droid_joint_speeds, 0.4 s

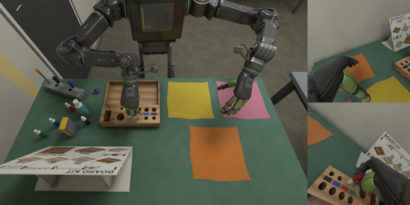R joints 77 37 -77 110 45 -87 74, 522 -114 144, 3 1 -100, 100 -6 3, 10, tips 15 34 125, 23 58 126, 6 60 125, -10 43 56, -22 42 51. L joints 76 69 -69 102 -88 54 -147, 522 258 203, -5 -46 -89, -99 11 0, 96, tips 15 12 123, 21 -106 124, 4 -106 125, -13 -107 122, -28 -104 102. Torso joints 395. Base. Camera 858 -33 760, -51 0 -86, 4 100 -2

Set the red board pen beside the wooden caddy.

[-0.07, 0.00, -0.04, -0.01, -0.08, 0.05, 0.02, 1.00, 0.000, 0.000, 0.000, 0.000, 0.000, 0.000, 0.000, 0.000, 0.000, 0.000, 0.000, 0.000, 0.000, 0.000, 0.000, 0.00, 0.00, 0.00, 0.00, 0.00, 0.00, 0.00, 0.00, 0.000, 0.000, 0.000, 0.000, 0.000, 0.000, 0.000, 0.000, 0.000, 0.000, 0.000, 0.000, 0.000, 0.000, 0.000, 0.000, 0.000, 0.000, 0.000]
